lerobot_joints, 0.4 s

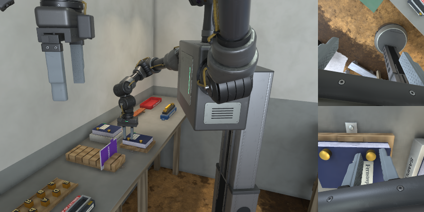R joints 64 61 -96 114 -68 -23 62, 372 -388 68, 0 0 -100, 98 -21 0, 30. L joints -14 143 25 99 -81 50 122, 426 444 573, 0 0 -100, 0 -100 0, 110. Torso joints 901. Base. Camera 307 857 668, -8 -95 -31, -100 8 2
{"right_j1.pos": 64.4, "right_j2.pos": 60.6, "right_j3.pos": -96.4, "right_j4.pos": 114.0, "right_j5.pos": -68.1, "right_j6.pos": -22.6, "right_j7.pos": 61.8, "right_grip.pos": 27, "left_j1.pos": -14.4, "left_j2.pos": 143.4, "left_j3.pos": 24.8, "left_j4.pos": 98.8, "left_j5.pos": -80.8, "left_j6.pos": 50.5, "left_j7.pos": 122.4, "left_grip.pos": 100, "t1.pos": 900.5, "forward.pos": 0.0, "left.pos": 0.0, "turn_left.pos": 0.0}

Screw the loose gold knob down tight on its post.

{"right_j1.pos": 63.8, "right_j2.pos": 60.4, "right_j3.pos": -96.6, "right_j4.pos": 113.6, "right_j5.pos": -67.3, "right_j6.pos": -23.5, "right_j7.pos": 59.1, "right_grip.pos": 27, "left_j1.pos": -14.4, "left_j2.pos": 143.4, "left_j3.pos": 24.8, "left_j4.pos": 98.7, "left_j5.pos": -80.8, "left_j6.pos": 50.5, "left_j7.pos": 122.4, "left_grip.pos": 100, "t1.pos": 900.5, "forward.pos": 0.0, "left.pos": 0.0, "turn_left.pos": 0.0}
